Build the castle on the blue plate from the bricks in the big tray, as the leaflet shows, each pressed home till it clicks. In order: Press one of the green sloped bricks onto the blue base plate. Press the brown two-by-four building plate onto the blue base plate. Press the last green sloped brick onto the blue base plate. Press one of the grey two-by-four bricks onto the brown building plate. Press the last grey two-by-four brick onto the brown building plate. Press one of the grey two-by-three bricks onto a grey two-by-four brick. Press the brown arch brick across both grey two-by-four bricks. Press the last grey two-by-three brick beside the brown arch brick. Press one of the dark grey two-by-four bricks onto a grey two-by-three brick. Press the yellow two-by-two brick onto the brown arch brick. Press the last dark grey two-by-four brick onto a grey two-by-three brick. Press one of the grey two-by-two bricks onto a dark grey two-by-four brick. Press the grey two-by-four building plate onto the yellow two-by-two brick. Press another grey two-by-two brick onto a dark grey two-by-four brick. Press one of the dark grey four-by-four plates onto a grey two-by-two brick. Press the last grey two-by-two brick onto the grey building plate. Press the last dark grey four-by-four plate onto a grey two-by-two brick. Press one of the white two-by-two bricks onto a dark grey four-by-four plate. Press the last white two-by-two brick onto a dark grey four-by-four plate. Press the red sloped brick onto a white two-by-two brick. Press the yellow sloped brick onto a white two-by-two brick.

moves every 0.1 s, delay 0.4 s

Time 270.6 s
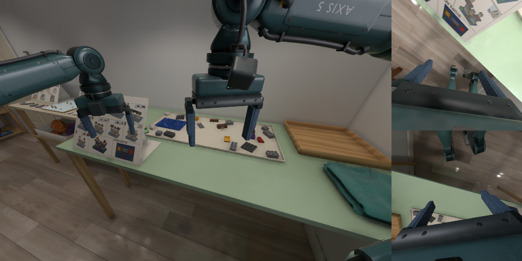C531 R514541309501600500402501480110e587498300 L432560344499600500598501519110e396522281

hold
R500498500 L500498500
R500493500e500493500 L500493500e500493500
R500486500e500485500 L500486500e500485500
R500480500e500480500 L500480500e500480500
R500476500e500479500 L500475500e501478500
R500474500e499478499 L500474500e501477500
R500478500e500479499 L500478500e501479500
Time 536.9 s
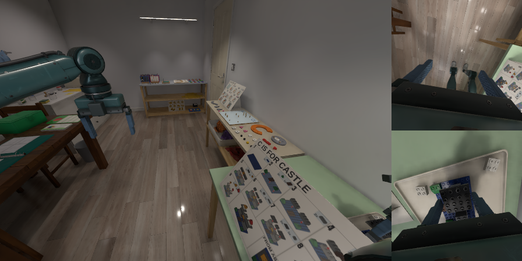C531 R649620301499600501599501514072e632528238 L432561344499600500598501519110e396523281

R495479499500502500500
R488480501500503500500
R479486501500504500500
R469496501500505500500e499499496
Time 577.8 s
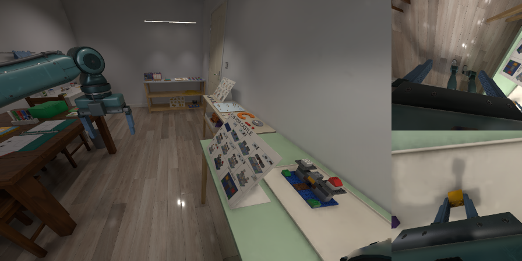C531 R629636273500600500470500595031e628519230 L432561344500600499598501519110e396523280

hold
hold
hold
hold
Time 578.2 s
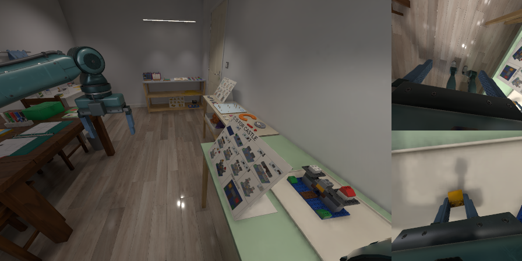C531 R629636273500600500470500595031e628519231 L432561344499600499598501519110e396523281

hold
R500492501500501500500
R499483502499503500500
R497474507499507500500
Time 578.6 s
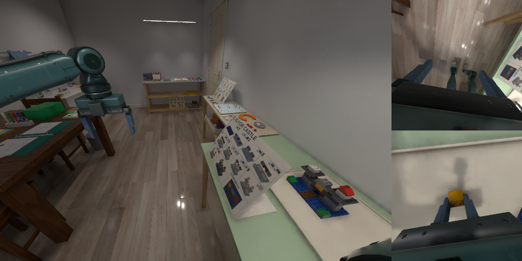C531 R629636274500600500470499595031e628519231 L432561344499600500598501519110e396523281

R495469515500511500500
R493471523500515500500
R492476529500517500500
R491484532500517500500e506508510
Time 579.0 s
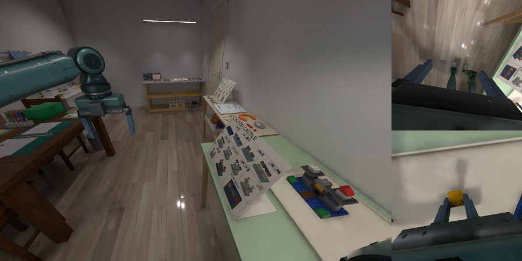C531 R629631274500600500473500596031e627517229 L432561344499600500598501519110e396523281

R491489532500518500500
R491492533501518500500
R493493533501518500500
R495493533500518500500
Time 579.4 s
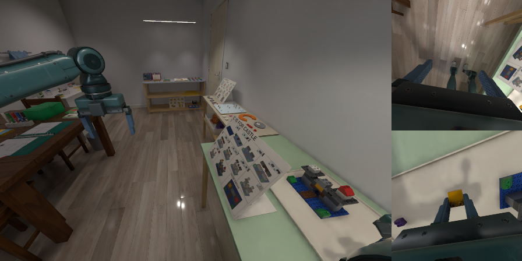C531 R625619287500600499499501600031e627516229 L432561344499600500598501519110e396523281

R497493533500518500500
R500493533501518500500
R502493534501518500500
R503493534500518500500
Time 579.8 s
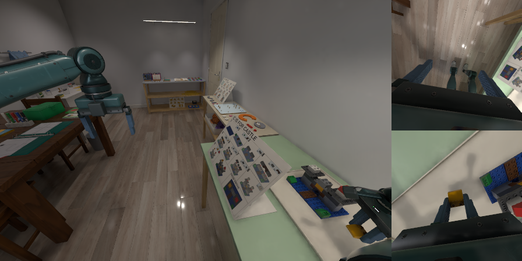C531 R622615300500600500524500597031e629520235 L432561344499600500598501519110e396523281

R505494533500517500500
R507494533500517500500
R508493533500518500500
R509493532501518500500
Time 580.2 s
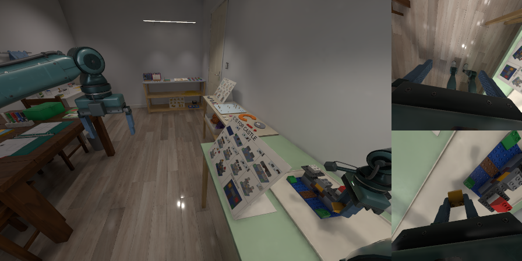C531 R622612315500600500550500587031e632526245 L432561344499600500598501519110e396523281

R511494531501517499500
R512494531500518499500
R513494532500518500500
R514494531500517499500
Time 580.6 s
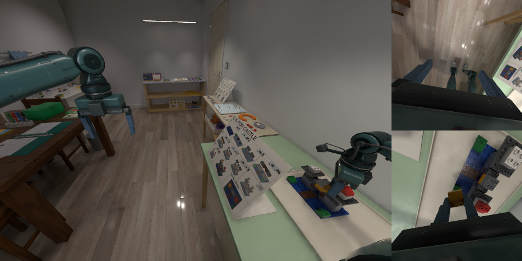C531 R625609329499600499572501570031e633536256 L432561344499600500598501519110e396523281

R514495531501518499500
R514496531501518499500
R514498530500517499500
R512503525500515499500
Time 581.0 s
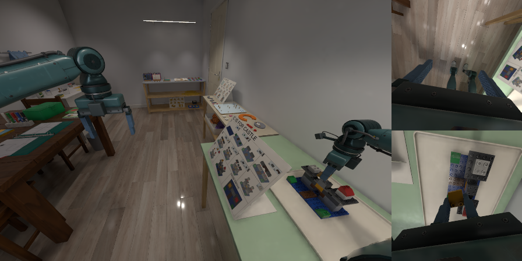C531 R630606344499600500588501547031e631547267 L432561344499600500598501519110e396523281

R509508519501511499500
R505510510501506499500
R502509503
R501505500
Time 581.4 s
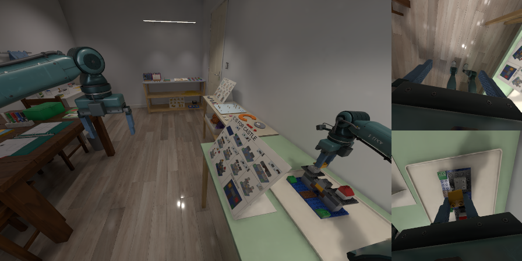C531 R637606358499600499598501519031e622556285 L432561344499600500598501519110e396523281

R500502500
hold
hold
hold
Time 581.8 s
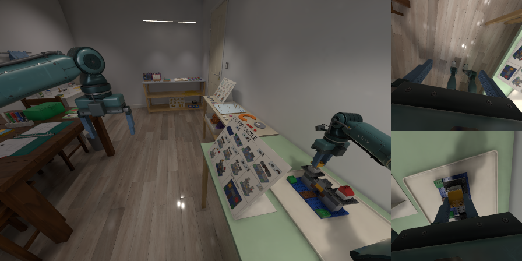C531 R638609361500600500599500514031e620558288 L432561344499600500598501519110e396523281

hold
hold
R501505500499500501500
R501509499
R500508499
R501504500
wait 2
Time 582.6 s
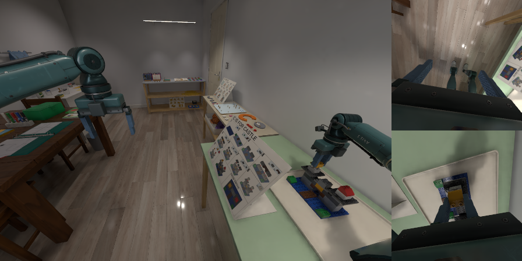C531 R638610361499600500599501514031e620558288 L432561344499600500598501519110e396523281

hold
hold
hold
R500500499
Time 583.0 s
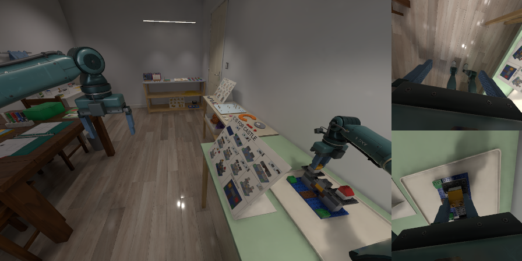C531 R638612360499600499599501514031e619559288 L432561344499600500598501519110e396523281

R500501499
R500504499
R500507500499500500500
R500509500
R500511500
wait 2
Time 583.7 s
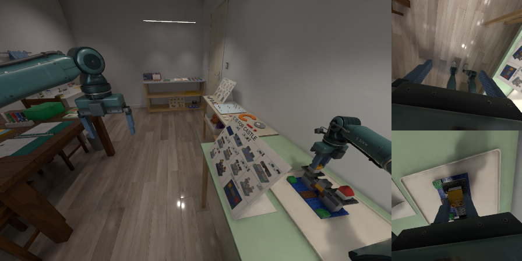C531 R638612360499600500599501514031e620559288 L432561344500600500598501519110e396523281

R500505500
R500501500
hold
hold
hold
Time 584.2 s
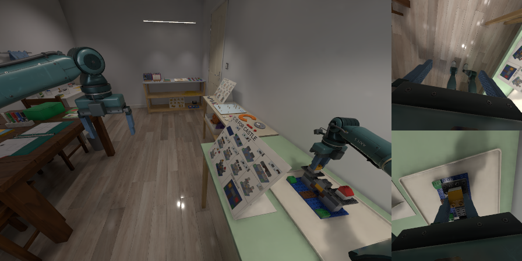C531 R639613361499600500599501514031e620559289 L432561345500600500598500519110e396523281

hold
R500501500500500500517
hold
hold
hold
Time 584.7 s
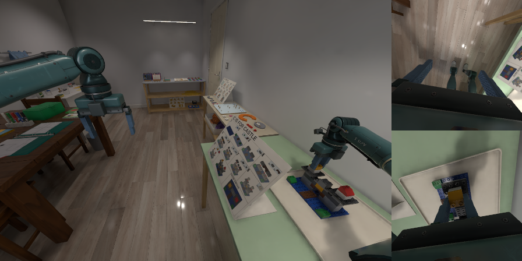C531 R638613360499600499599501514031e619559288 L432561344499600500598501519110e396523281

hold
hold
R500496500
R500491500
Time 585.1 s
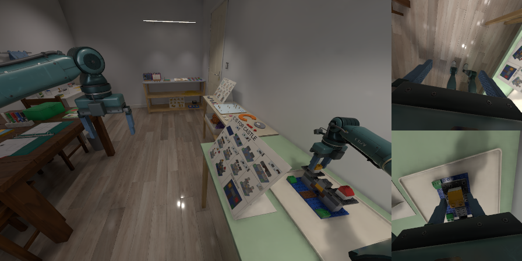C531 R638613360499600499599501514048e619559288 L432561344499600500598501519110e396523281

R500483500
R500475500
R497467499
R491460499
R485458498
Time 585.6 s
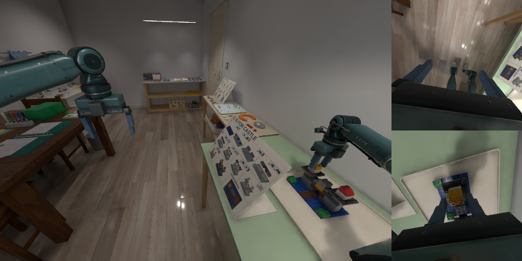C531 R638610360499600499599501514048e619559288 L432561344499600500598501519110e396523281

R480460496
R480467496
R485477497
R490487499499500501500
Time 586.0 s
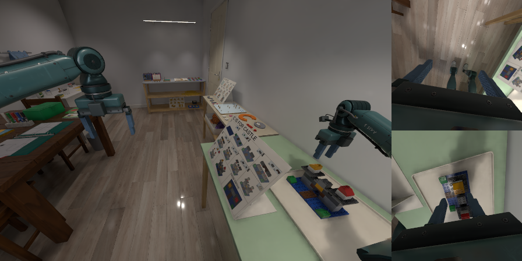C531 R636595360499600499599501514048e620554288 L432561344499600500598501519110e396523281

R495494500
R498498500
hold
hold
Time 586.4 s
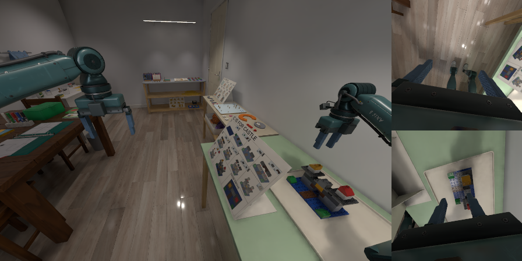C531 R628581358499600499599501514048e621551288 L432561344499600500598501519110e396523281

hold
hold
hold
hold
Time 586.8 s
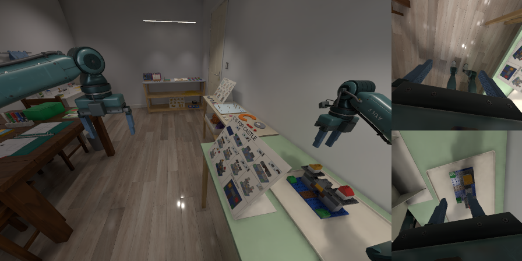C531 R627580358499600499599501514048e620551289 L432561344499600500598501519110e396523281

hold
hold
hold
hold
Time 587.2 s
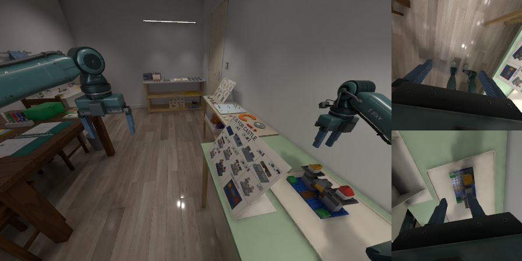C531 R627581358499600498599501514048e620551289 L432561344499600500598501519110e396523281

hold
hold
hold
hold
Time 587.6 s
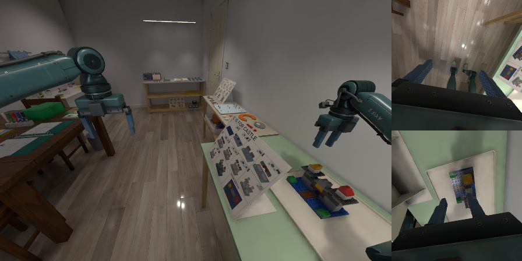C531 R627581358499600498599501514048e620551289 L432561344499600500598501519110e396523281

done
